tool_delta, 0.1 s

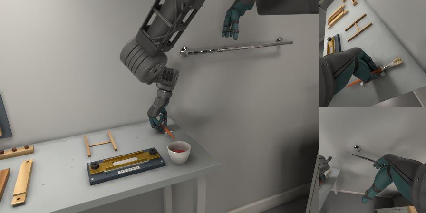R 268 82 978, -13 99 1, -9 -3 100, 96, tips 15 -12 123, 21 106 124, 4 106 125, -13 107 122. L -12 451 974, 31 94 14, 85 -34 41, 8, tips 15 -34 124, 23 -55 125, 7 -57 125, -10 -42 59. Camera 477, -2 35 94, 100 5 0

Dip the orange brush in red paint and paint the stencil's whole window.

R500500500 L500502489500500500492t501487496i499506497m499506497r500500498
